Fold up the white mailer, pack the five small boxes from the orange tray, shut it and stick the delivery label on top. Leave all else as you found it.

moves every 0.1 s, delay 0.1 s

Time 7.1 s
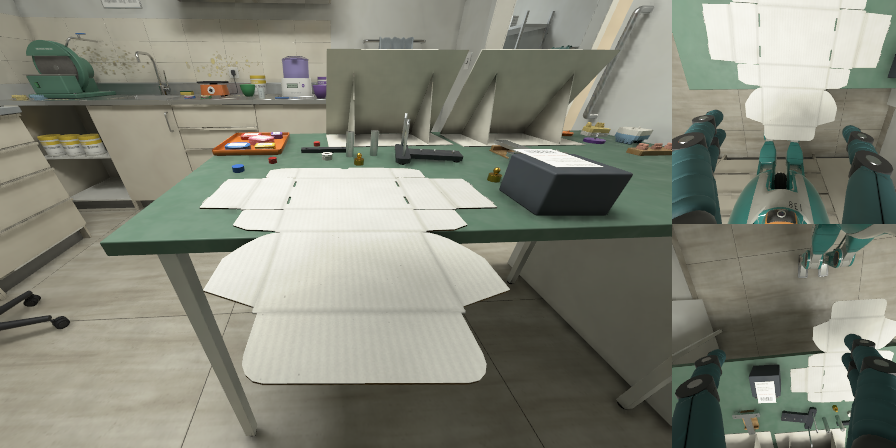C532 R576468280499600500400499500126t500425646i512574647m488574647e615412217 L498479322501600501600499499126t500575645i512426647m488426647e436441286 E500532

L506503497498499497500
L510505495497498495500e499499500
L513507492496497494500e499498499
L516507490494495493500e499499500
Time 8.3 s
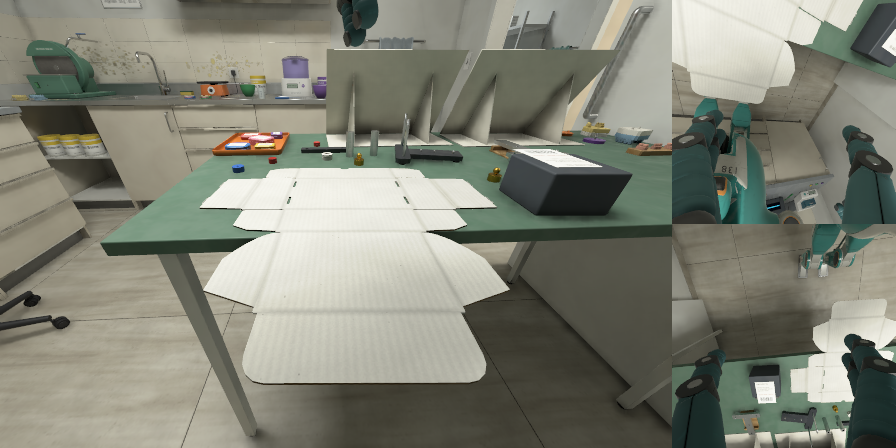C532 R576468280499600500400499500126t500425646i512574647m488574647e615412217 L522486307538589474590472534126t500575645i512426647m488426647e435442286 E500532

L530498488477477488500e496502500
L529494495476475488500e496502500
L528491503475473487500e494503500
L525486513475472485500e492504500
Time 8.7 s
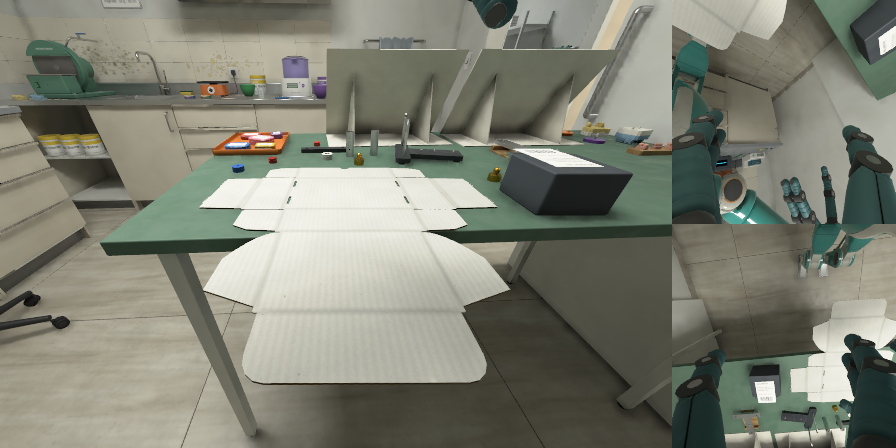C532 R575468280499600500400499500126t500425646i512574647m488574647e615412217 L536484302564569465566475571126t500575645i512426647m488426647e434442286 E500532

L521480524477471483500e491504500
L515476536479470482500e489505500
L508475547481469481500e488507500
L498478557482467482500e487508500
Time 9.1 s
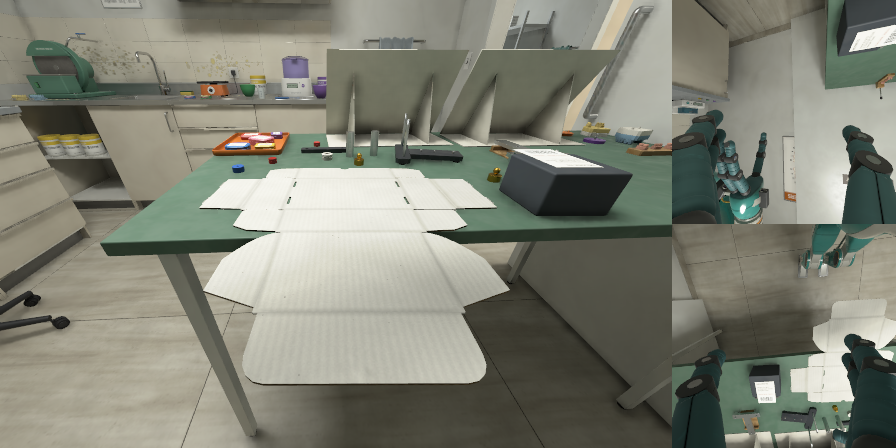C532 R576468280499600500400499500126t500425646i512574647m488574647e615412217 L547475312590539479525495597126t500575645i512426647m488426647e430443286 E500532

L488484564482465485500e486508500
L477494568480464488500e486509500
L467505568478463490500e486509499
L458515565477462493500
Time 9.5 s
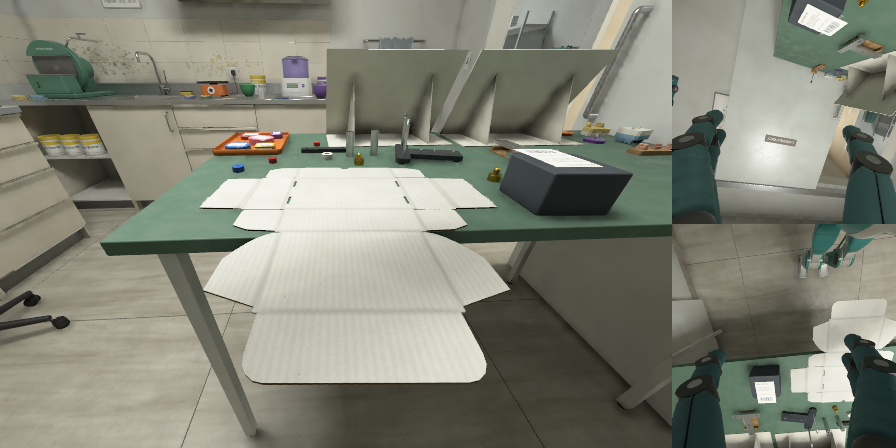C532 R576468280499600500400499500126t500425646i512574647m488574647e615412217 L542468340596517521475524594126t500575645i512426647m488426647e425446286 E500532

L449527560474462495500
L444534553471462495500e488513500
L442535544470463495500e490514500
L443535534469464493500e492515500
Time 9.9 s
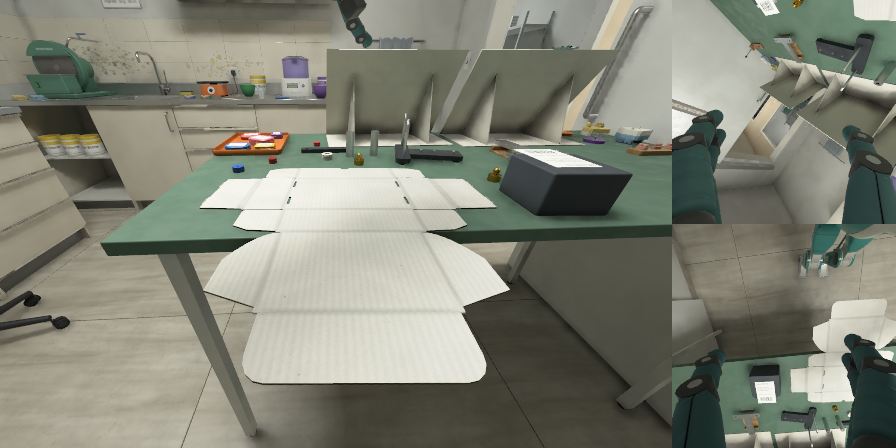C532 R575468280499600500400499500126t500425646i512574647m488574647e615412217 L520479367573526562436558550126t500575645i512426647m488426647e419450285 E500532

L444531527470464489500e494516500
L445532520470464487500e495518501
L447530513471465486500e495517501
L448529505471466485500e495516500
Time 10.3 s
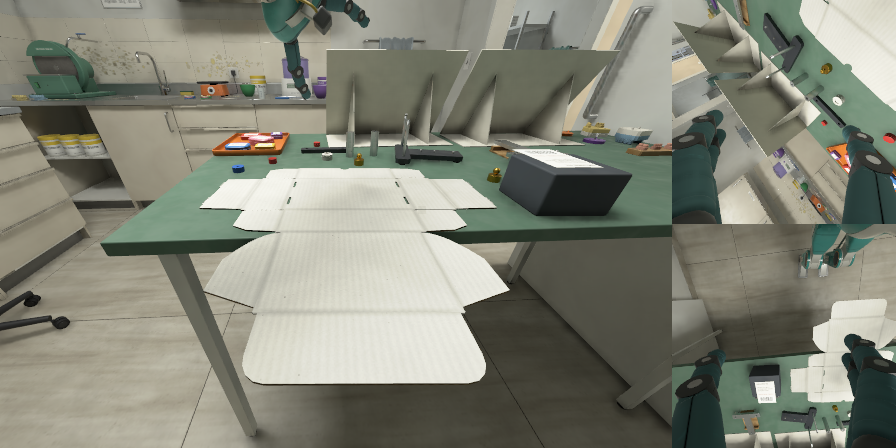C532 R575468280499600500400499500126t500425646i512574647m488574647e615412217 L495494380541551575438576482126t500575645i512426647m488426647e416457285 E500532

L449527498472467485500e493515499
L451526490472470486500e492514497
L454526483471475486500e489514496
L460516480473480485500e487510495
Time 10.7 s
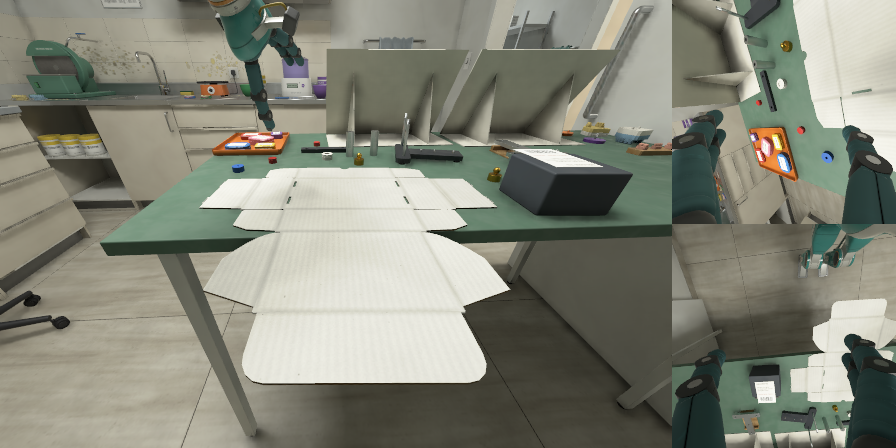C532 R576468280499600500400499500126t500425646i512574647m488574647e615412217 L472507379521576562478565428126t500575645i512426647m488426647e413464285 E500532

L467512478476486486500e487509495
L474505479479490486500e487506495
L481500481483493487500e489505495
L485499483486495488500
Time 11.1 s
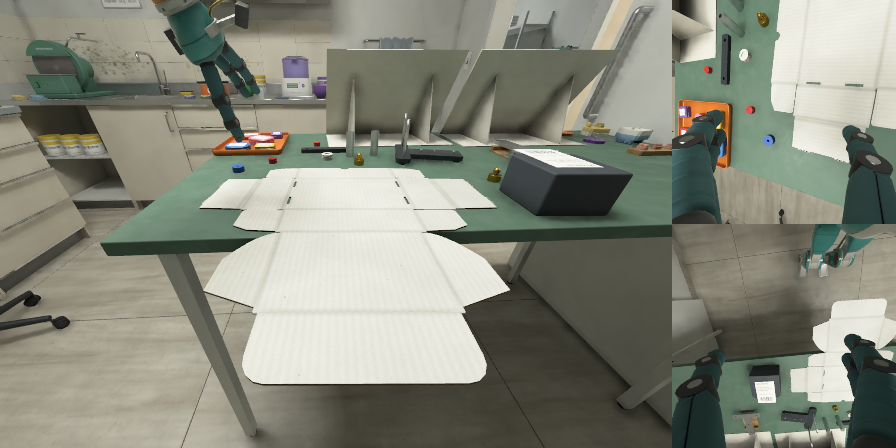C532 R576468280499600500400499500126t500425646i512574647m488574647e615412217 L458513371526588539507539408126t500575645i512426647m488426647e407468282 E500532

L487496486488497489500
L490497487490498490500
L492495489492499492500
L494496492494499494500
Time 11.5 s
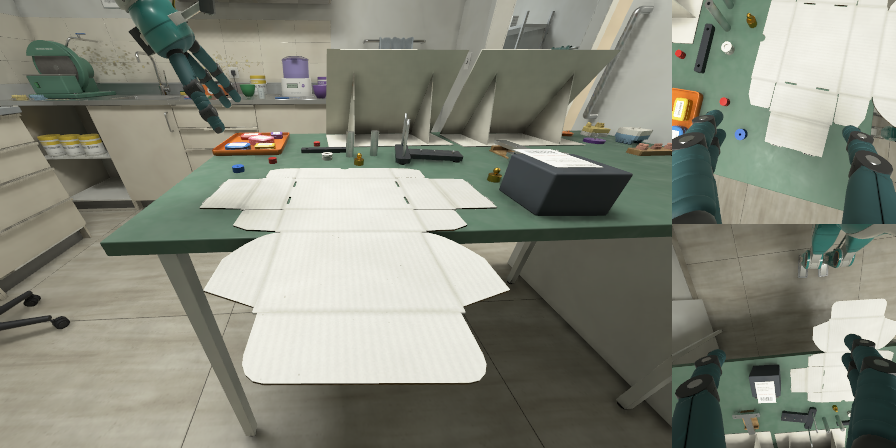C532 R576468280499600500400499500126t500425646i512574647m488574647e615412217 L452512362542588521519515403126t500575645i512426647m488426647e403470280 E500532

L497497495496499495500
L498499497
L499499499
hold
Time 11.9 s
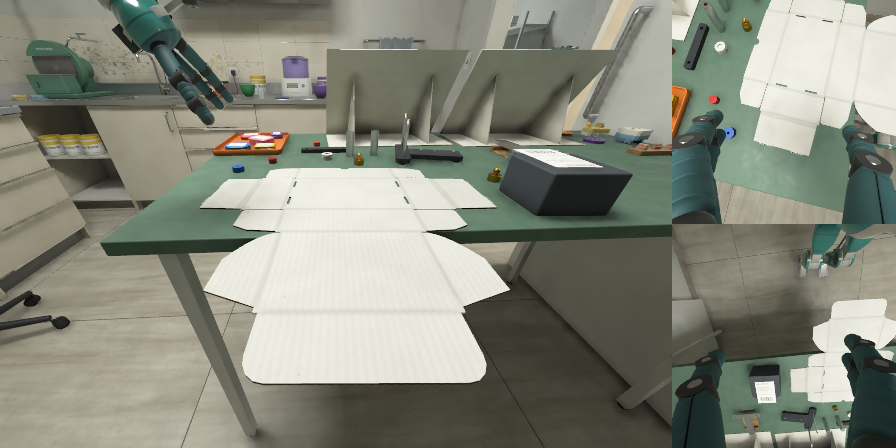C532 R576468280499600500400499500126t500425646i512574647m488574647e615412217 L450510360548586516521507402126t500575645i512426647m488426647e401471279 E500532

hold
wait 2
R500499499500499500500
R501498499
R502497498501498500500
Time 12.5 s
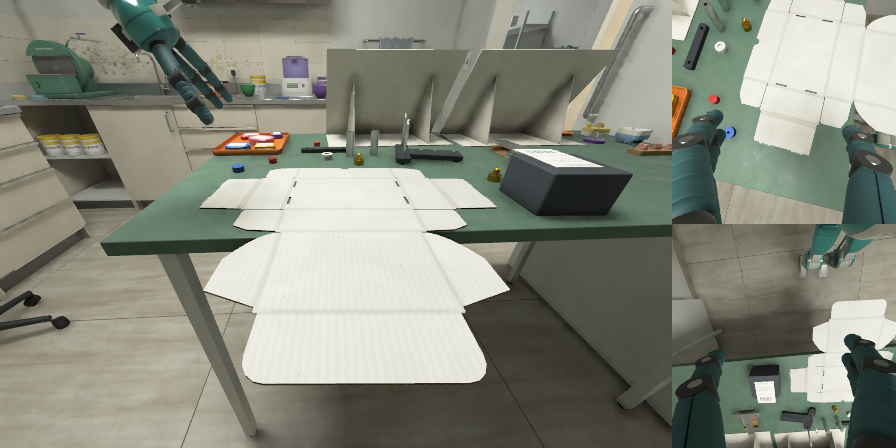C532 R576468280499600500400499500126t500425646i512574647m488574647e615412217 L450510359547586516521507402126t500575645i512426647m488426647e401471279 E500532

R503497497502496500500e502501494
R503496497502495500500
R503494496502495500500
R504494495502495499500e503501492
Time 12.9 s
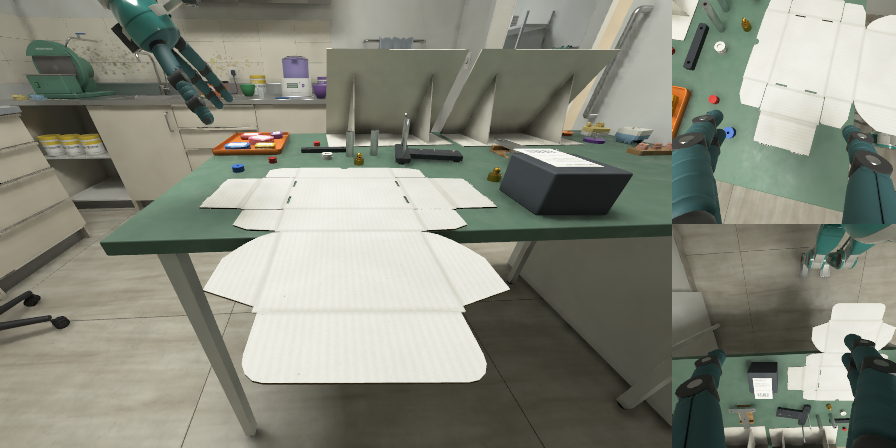C532 R577466279499600503400499495126t500425646i512574647m488574647e616413215 L450510359547586516521507402126t500575645i512426647m488426647e401471279 E500532

R504494495502493499500e501499490
R504493494502492499500e503501490
R504493493503492500500e506505491
R505492493503491500500e506505489
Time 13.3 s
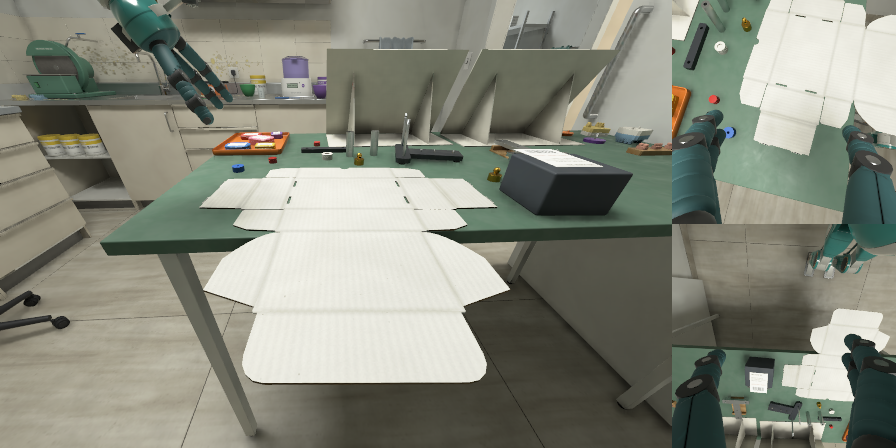C532 R579463276500600506401501483126t500425646i512574647m488574647e618414211 L450510359548586516521507402126t500575645i512426647m488426647e401471279 E500532

R505493493503489499500e506505490 L500500500
R504493492503489499500e507507490
R504492492504488499500e507507489
R504493491504487499500e507508490
